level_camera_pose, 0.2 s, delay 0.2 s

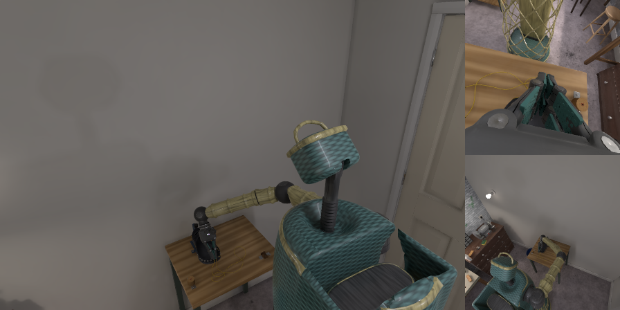R -166 1186 1162, 26 78 -57, -91 -1 -42, 1. Camera 1313, -2 45 89, 100 5 0
R458796541526578443409499458001

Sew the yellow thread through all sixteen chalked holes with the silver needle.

R459795542525593472426499433000
